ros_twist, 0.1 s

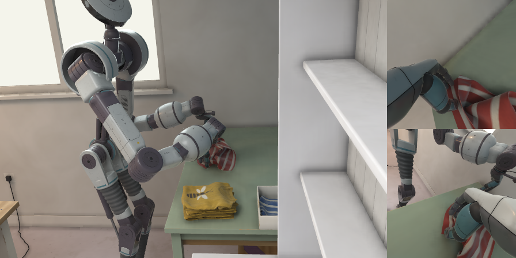R 422 113 801, 1 2 -100, -60 80 1, 40, tips 21 28 153, 30 88 155, 6 88 155. L 353 496 801, -4 2 -100, -11 -99 -1, 42, tips 21 -27 153, 30 -89 154, 5 -89 154. Base. Camera 908 -1690 1685, -26 90 -35, 96 26 -7

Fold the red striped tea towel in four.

right_twist: {linear: {x: -0.002, y: -0.004, z: 0.028}, angular: {x: 0.33, y: 0.26, z: 0.17}}
right_gripper: {position: 0.040}
right_thumb: {thumb_x: 0.000, thumb_y: 0.000, thumb_z: 0.000}
right_index: {index_x: 0.000, index_y: 0.000, index_z: 0.000}
right_middle: {middle_x: 0.000, middle_y: 0.000, middle_z: 0.000}
left_twist: {linear: {x: 0.000, y: -0.002, z: 0.004}, angular: {x: -0.04, y: -0.08, z: 0.00}}
left_gripper: {position: 0.042}
left_thumb: {thumb_x: 0.000, thumb_y: 0.000, thumb_z: 0.000}
left_index: {index_x: 0.000, index_y: 0.000, index_z: 0.000}
left_middle: {middle_x: 0.000, middle_y: 0.000, middle_z: 0.000}
cmd_vel: {linear: {x: 0.000, y: 0.000}, angular: {z: 0.00}}
